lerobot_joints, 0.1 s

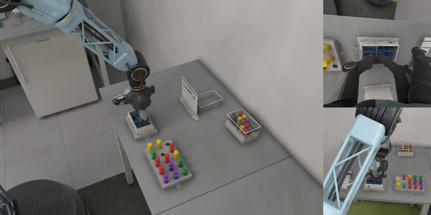R joints 42 44 24 107 -15 35 -94, 658 -215 79, 2 14 -99, 12 98 14, 0, tips 0 -11 175, 30 101 174, 0 9 177, -30 94 176. Torso joints 582. Base. Camera 349 -1009 910, 34 65 -68, 86 -50 -5
{"j1.pos": 41.9, "j2.pos": 43.9, "j3.pos": 24.5, "j4.pos": 106.6, "j5.pos": -15.2, "j6.pos": 35.3, "j7.pos": -93.8, "grip.pos": 0, "thumb_x.pos": 0.0, "thumb_y.pos": -11.3, "thumb_z.pos": 175.3, "index_x.pos": 30.3, "index_y.pos": 100.6, "index_z.pos": 174.2, "middle_x.pos": 0.0, "middle_y.pos": 8.7, "middle_z.pos": 177.3, "ring_x.pos": -30.3, "ring_y.pos": 94.3, "ring_z.pos": 176.2, "t1.pos": 582.3, "forward.pos": 0.0, "left.pos": 0.0, "turn_left.pos": 0.0}

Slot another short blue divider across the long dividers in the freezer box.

{"j1.pos": 41.8, "j2.pos": 44.0, "j3.pos": 24.4, "j4.pos": 106.5, "j5.pos": -15.3, "j6.pos": 35.1, "j7.pos": -93.8, "grip.pos": 0, "thumb_x.pos": 0.0, "thumb_y.pos": -3.6, "thumb_z.pos": 172.0, "index_x.pos": 30.3, "index_y.pos": 100.9, "index_z.pos": 174.0, "middle_x.pos": 0.0, "middle_y.pos": -4.1, "middle_z.pos": 171.5, "ring_x.pos": -30.3, "ring_y.pos": 94.1, "ring_z.pos": 176.3, "t1.pos": 582.4, "forward.pos": 0.0, "left.pos": 0.0, "turn_left.pos": 0.0}
